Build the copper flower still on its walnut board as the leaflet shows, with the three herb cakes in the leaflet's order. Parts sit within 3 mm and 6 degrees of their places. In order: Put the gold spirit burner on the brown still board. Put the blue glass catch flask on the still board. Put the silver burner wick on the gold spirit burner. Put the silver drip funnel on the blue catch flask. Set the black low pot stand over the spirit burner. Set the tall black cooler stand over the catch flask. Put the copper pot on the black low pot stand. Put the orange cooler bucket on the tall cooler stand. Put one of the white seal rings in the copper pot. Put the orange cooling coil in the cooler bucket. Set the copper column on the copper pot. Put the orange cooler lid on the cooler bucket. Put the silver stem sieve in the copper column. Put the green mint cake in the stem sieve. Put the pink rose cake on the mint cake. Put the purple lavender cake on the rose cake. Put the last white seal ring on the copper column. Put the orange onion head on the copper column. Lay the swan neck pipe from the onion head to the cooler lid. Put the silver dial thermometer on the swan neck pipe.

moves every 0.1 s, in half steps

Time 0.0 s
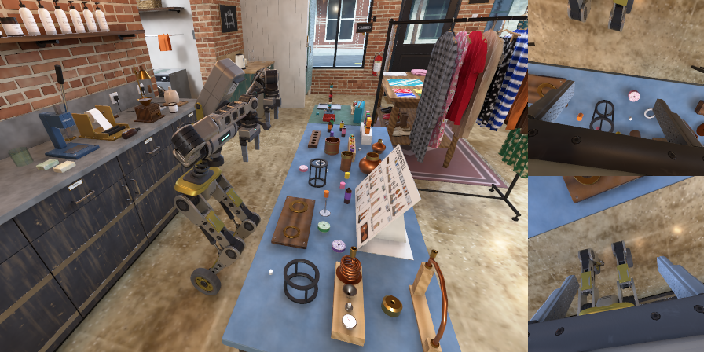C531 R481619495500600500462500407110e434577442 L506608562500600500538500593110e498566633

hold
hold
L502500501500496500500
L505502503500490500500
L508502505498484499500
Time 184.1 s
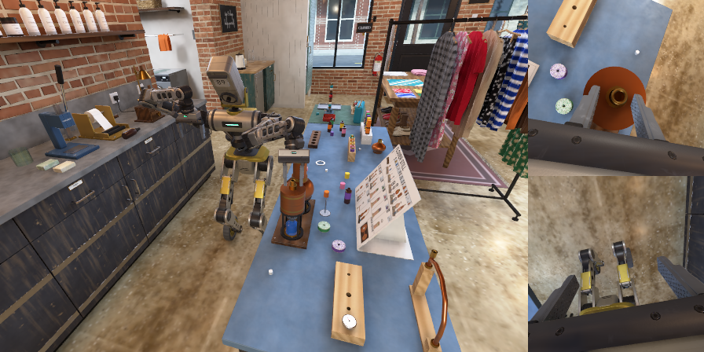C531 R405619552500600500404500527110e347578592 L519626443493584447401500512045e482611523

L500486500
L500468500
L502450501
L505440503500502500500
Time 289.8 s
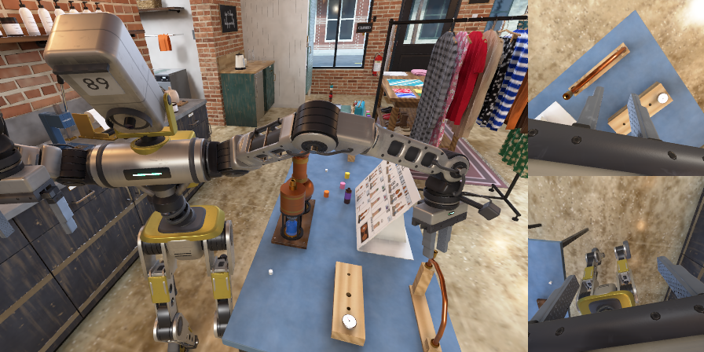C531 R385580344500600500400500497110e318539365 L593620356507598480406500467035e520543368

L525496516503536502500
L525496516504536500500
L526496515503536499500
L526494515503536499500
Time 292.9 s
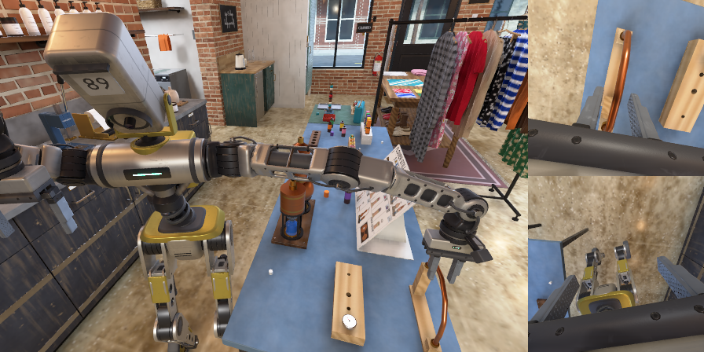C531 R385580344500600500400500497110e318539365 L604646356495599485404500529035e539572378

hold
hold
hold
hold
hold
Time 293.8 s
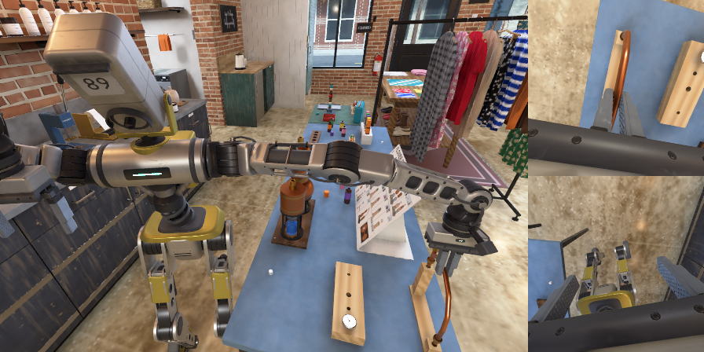C531 R385580344500600500400500497110e318539365 L604638356495599485404500529011e538568378

L476448489500496500500
L454448482500494500500
L437442476500492500500e446412465
L427438472502490501500e436414470
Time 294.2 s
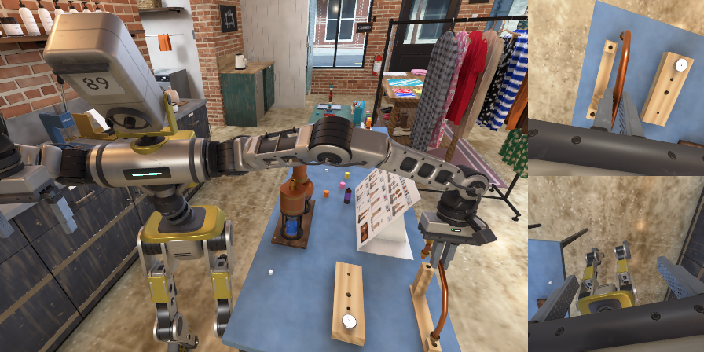C531 R385580344500600500400500497110e318539365 L593626352496599485403500524011e529552372

L423434472502490501500e429422470
L423434472500492500500
L424436470499490502500
L423436472501490503500
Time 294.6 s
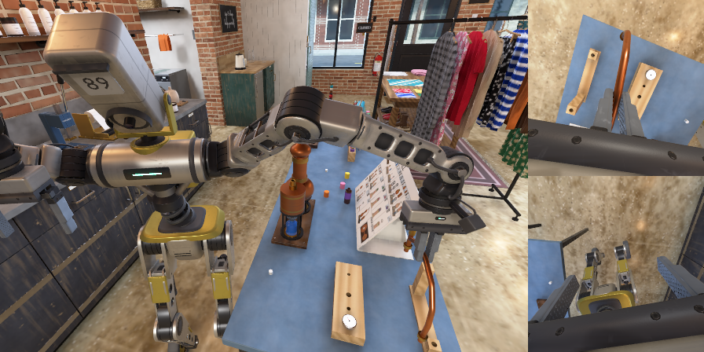C531 R385580344500600500400500497110e318539365 L576612346498599484401500516011e512536367

L422436469502490501500
L422436469500490500500
L422436469499492502500
L422436469501492503500
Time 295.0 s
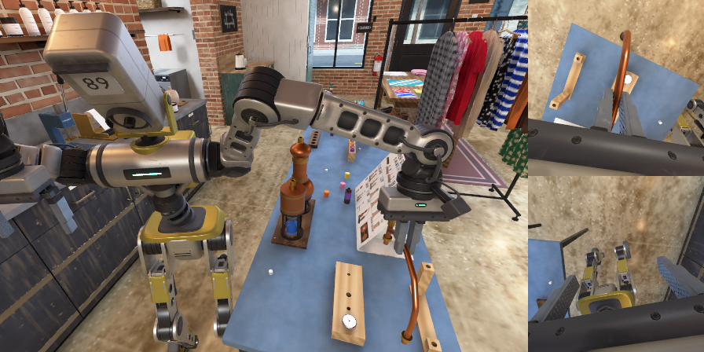C531 R385580344500600500400500497110e318539365 L559598339499599484400500509011e494527364

L424436470502490501500
L424436470500490500500
L424434470500490500500
L424434470500490500500
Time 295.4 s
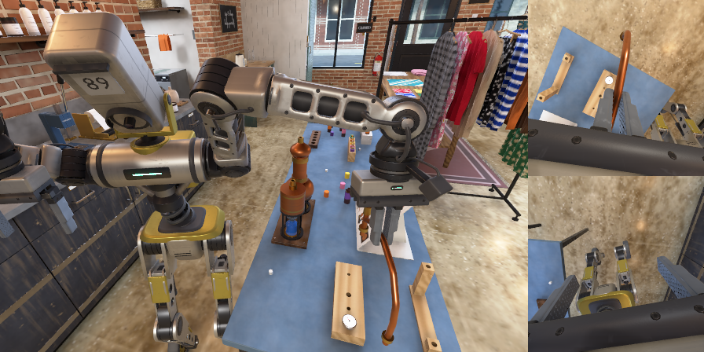C531 R385580344500600500400500497110e318539365 L542583332500599485400500501011e476523364

L426438471499490502500
L427442472499492502500
L440450475500494500500
L453460481500494500500
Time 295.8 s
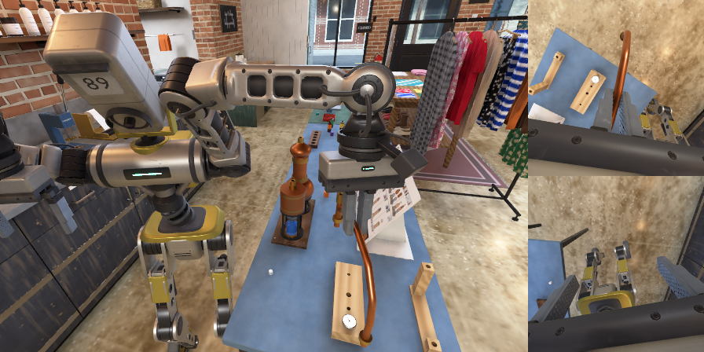C531 R385580344500600500400500497110e318539365 L528571326501599484400500495011e463522366

L465470487
L475478491499496502500
L487488494
L497496498500500500500
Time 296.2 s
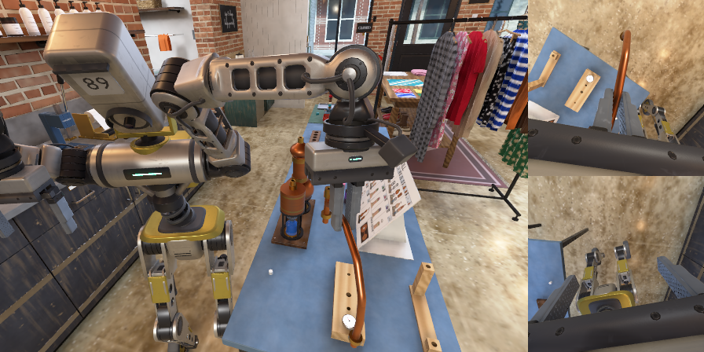C531 R385580344500600500400500497110e318539365 L523567325501599484400500492011e459522367

hold
hold
B498500499
B494500498
B487500497
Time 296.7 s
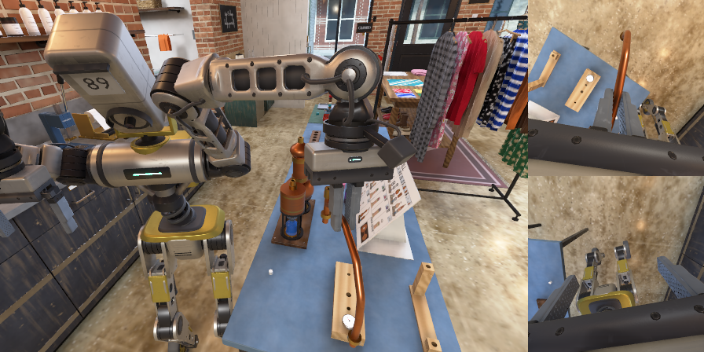C531 R385580345500600500400500498110e317539366 L523567325501599484400500493011e459522368

B480500495
B474500492
B469500490
B463501489
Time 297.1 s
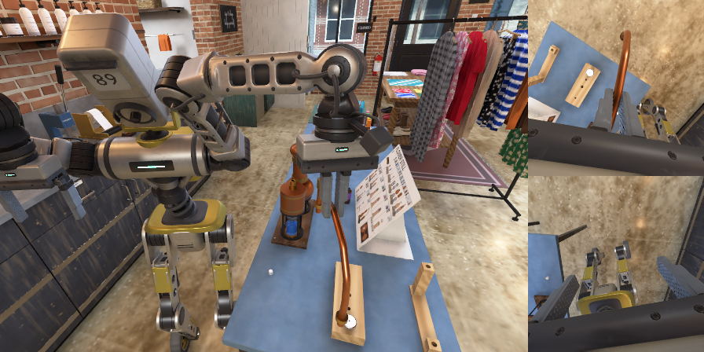C531 R383580357500600500400500500110e316539379 L520567334500599484400500495011e458522378

B457501487
B452501485
B447500484
B443500483
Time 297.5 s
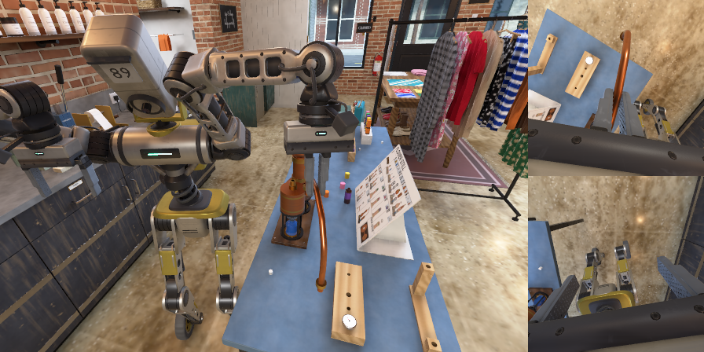C531 R380580379500600500400500504110e314539405 L516567350500599484400500500011e456522397

B440501482
B437502481
B433501480
B431501480
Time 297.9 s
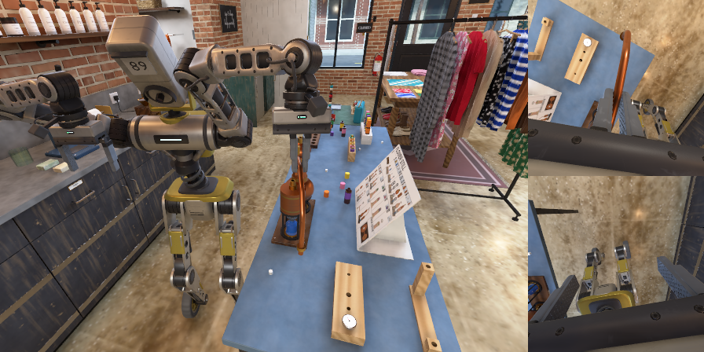C531 R378580410500600500401500510110e313539439 L512567373499599484400500506011e454522423

B430501479
L500498500 B430502479
B429502479
B429501479
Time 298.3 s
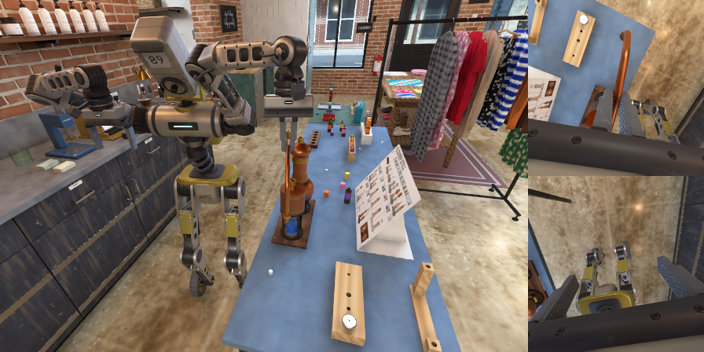C531 R377580444500600500401500517110e315539477 L509567398498599484401500512011e454522452

B430501479
B432501479
B434502480
B436501481
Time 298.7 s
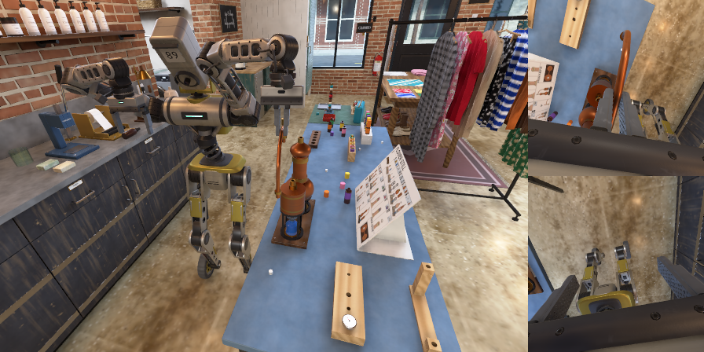C531 R379580477500600500403500523110e319539514 L507567423497599484402500518011e456522480

R500500500 B440501482
B444501483
B448501484
B452501485
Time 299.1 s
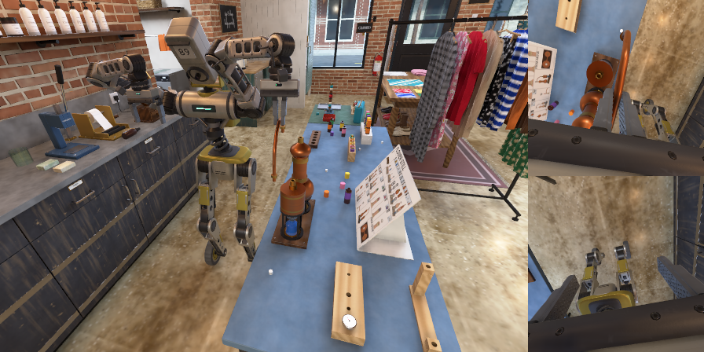C531 R382580505500600500404500528110e324539545 L507567444496599485403500524011e459522503

L500500500 B457500487
B463500489
B469500491
B475500493
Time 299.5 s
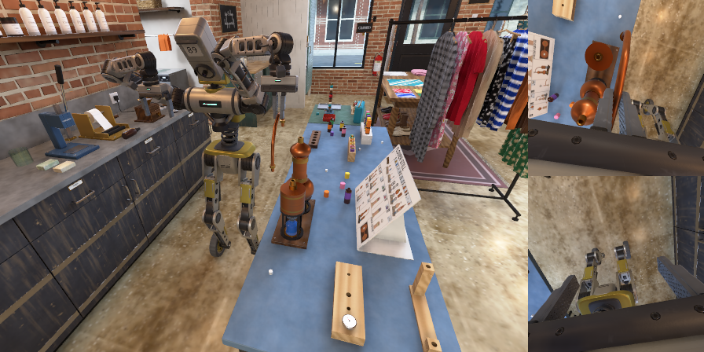C531 R384580523500600500405500532110e328539565 L507567458495599485404500527011e462522519

B482500494
B488500496
B494500498
hold
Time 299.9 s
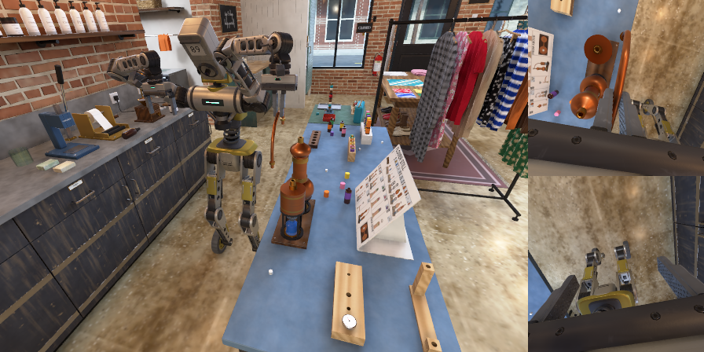C531 R385580529500600500406500533110e329539572 L508567462495599485404500528011e463522524

hold
hold
hold
L511502505
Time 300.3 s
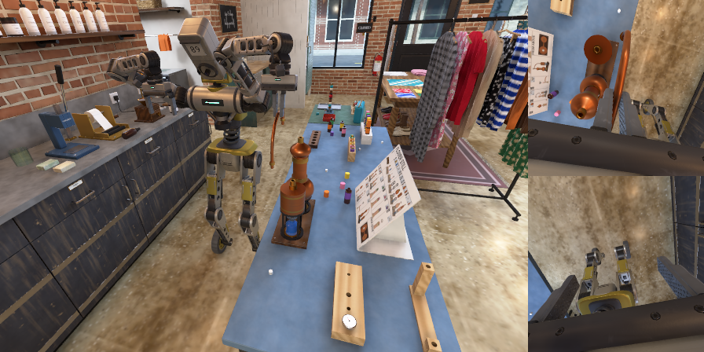C531 R385580529500600500406500533110e329539572 L508567462495599485404500528011e463522524

L524506506
L540510509
L550514511
L556520513
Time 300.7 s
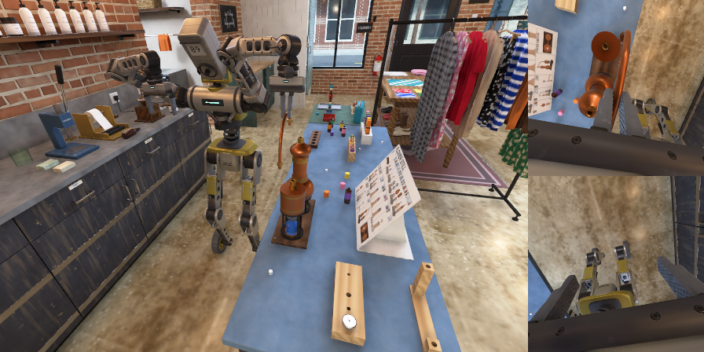C531 R385580529500600500406500533110e329539572 L516570464495599485404500528011e467521523

L555528514
L545538512
L529544507
L512538503
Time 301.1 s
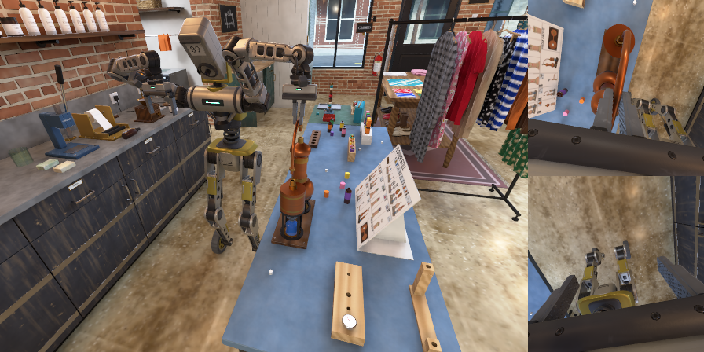C531 R386580529500600500406500533110e329539572 L525578467495599485404500528011e472521520

L502530501
L500522500
L500516500
L500516500
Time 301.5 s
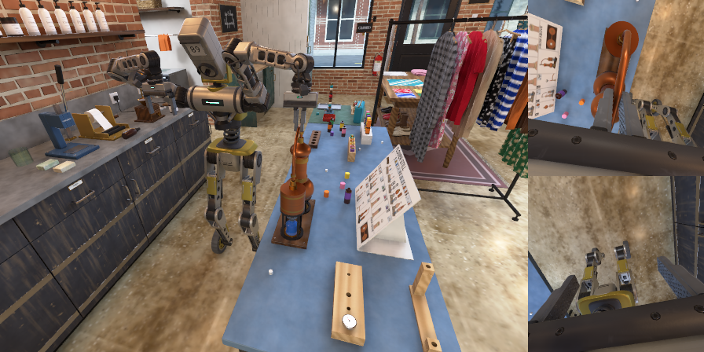C531 R385580529500600500406500533110e329539572 L526583467495599485404500528011e471523518

L499516502
L500514500
L500512500
L500508500
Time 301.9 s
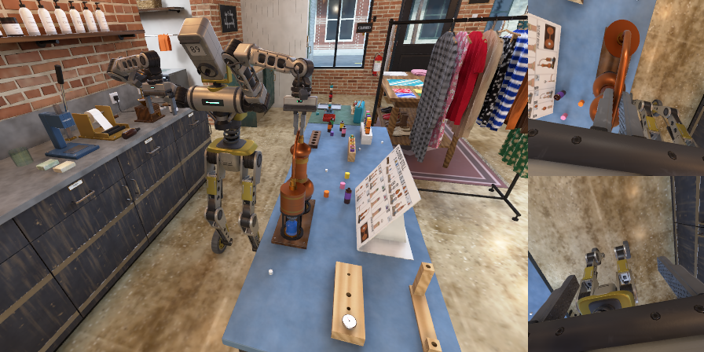C531 R385580529500600500406500533110e329539572 L526587467495599485404500528011e471523518

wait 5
L498500499
hold
hold
hold
L500500500500500500516
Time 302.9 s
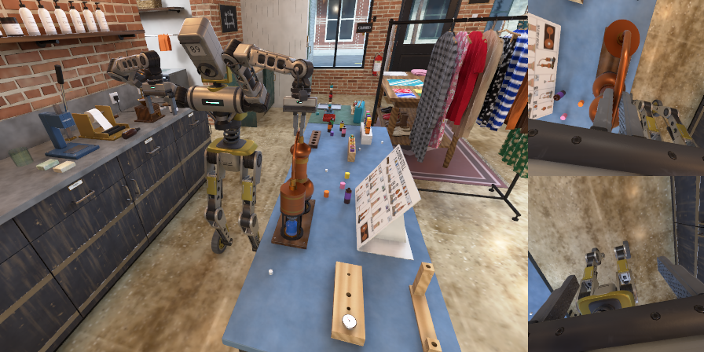C531 R385580529500600500406500533110e329539572 L526587466495599485404500528011e471523518

L500498500
hold
hold
hold
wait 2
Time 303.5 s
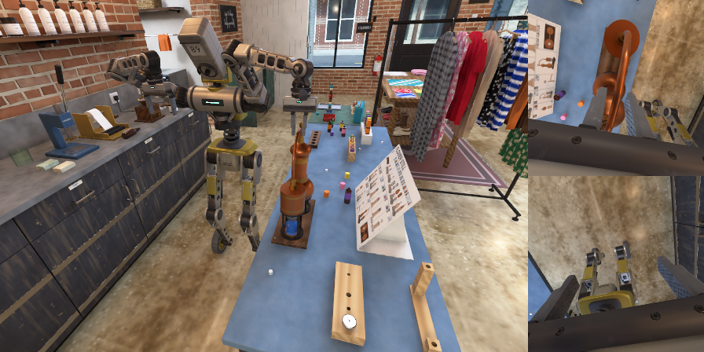C531 R385580529500600500406500533110e329539572 L526587466495599485404500528027e471523518

L500484500
L500466500
L499448497
L495440492499498502500
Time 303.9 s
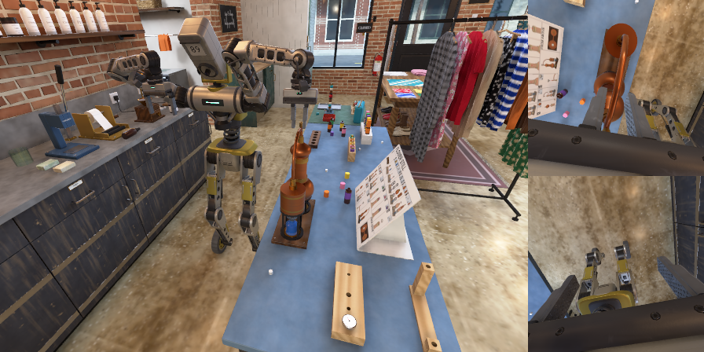C531 R385580529500600500406500533110e329539572 L525578466495599485404500528027e471522519

L489454474494490501500
L481478456492484502536e498504496
L479500458494486501500
L487510472497492501500
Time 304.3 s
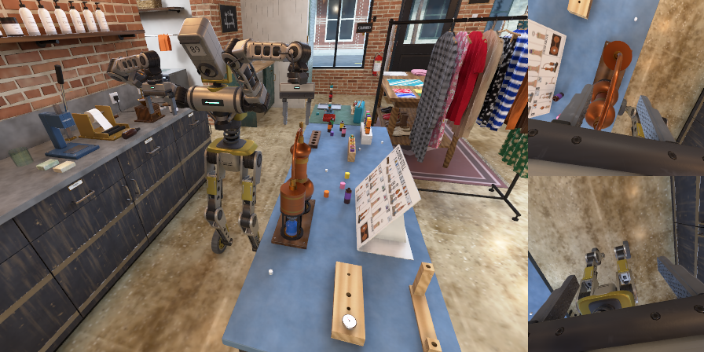C531 R385580529500600500406500533110e329539572 L522574458496598480402500519063e471523518

L494510487497496501500
hold
hold
hold
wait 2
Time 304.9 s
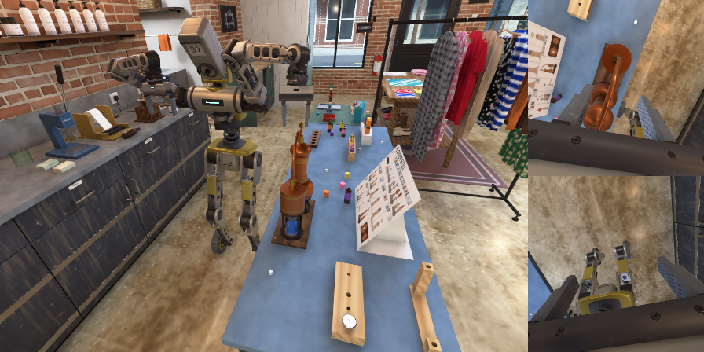C531 R385580529500600500406500533110e329539572 L521575457496598479402500518063e470523518

B503500501
B509500502
B518500505
B528500507
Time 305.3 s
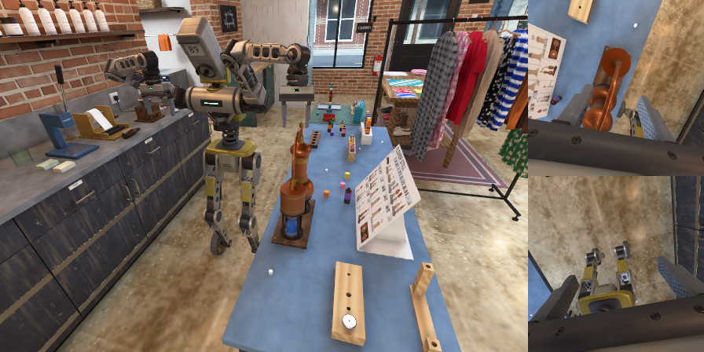C531 R384580524500600500405500532110e328539568 L521575453496598479401500517063e470523514

B537500510
B545501512
B551501513
B557501515
